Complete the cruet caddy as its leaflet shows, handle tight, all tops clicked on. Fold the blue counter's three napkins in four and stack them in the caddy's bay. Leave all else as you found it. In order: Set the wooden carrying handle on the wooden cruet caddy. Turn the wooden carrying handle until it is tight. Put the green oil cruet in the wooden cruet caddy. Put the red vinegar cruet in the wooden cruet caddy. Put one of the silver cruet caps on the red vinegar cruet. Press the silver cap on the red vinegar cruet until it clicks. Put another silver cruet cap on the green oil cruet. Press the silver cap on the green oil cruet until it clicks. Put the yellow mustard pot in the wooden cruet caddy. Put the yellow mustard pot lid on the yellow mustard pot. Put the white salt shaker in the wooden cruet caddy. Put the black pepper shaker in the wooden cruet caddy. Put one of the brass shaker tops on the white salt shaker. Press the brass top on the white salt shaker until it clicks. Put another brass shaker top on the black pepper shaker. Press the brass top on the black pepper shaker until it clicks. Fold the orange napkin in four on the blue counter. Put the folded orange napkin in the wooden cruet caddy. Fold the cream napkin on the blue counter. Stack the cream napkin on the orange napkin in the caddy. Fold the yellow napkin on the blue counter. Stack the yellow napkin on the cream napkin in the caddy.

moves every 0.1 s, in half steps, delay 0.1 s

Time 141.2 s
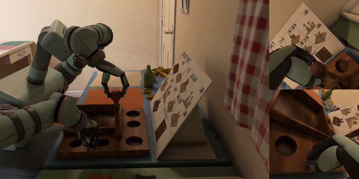C521 R459609406500600500556500583005t513531603i518548604m504550604e399564331 L480571421501600500400501498026t516480604i517439606m502443605e464535494

L500498500500528500500t497480494i500514496m501507497
L500498500499514501500t496480494
Lt495480493
L497498500500502500500t494480494
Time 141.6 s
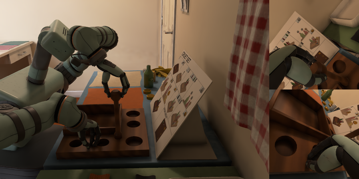C521 R459609406500600500556500583005t513531603i518548604m504550604e399564331 L481571420500600500401500510026t517480604i517440605m502443605e467538496

hold
Lt495485496i501510498m501506498
Lt498495499i500504499m501502499
Lt500501500i500499500m500499500
Lt500502500m500499500
Lt500502500i500499500m500499500
Lt500502500i500498500m500498500
